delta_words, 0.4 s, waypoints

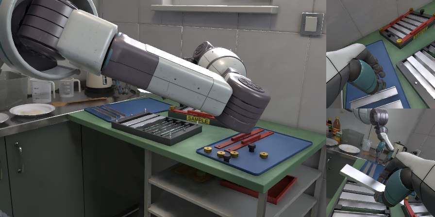R 2 316 1370, -38 92 11, -55 -32 77, 25, tips 22 36 153, 30 80 154, 6 81 154. L -176 352 1550, 5 97 -23, -72 -13 -68, 7, tips 21 -44 153, 29 -72 155, 6 -72 155. Base. Camera 477, 1 27 96, 100 -2 0

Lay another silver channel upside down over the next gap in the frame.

R left 4 down 59 away 7 tipaway 5 ccw 10 tipright 12 close 15t501508498i500495498m500498499 L left 24 down 41 away 20 tipaway 9 cw 4 tipleft 4 open 1t500500500i500500500m500500500 B500500500
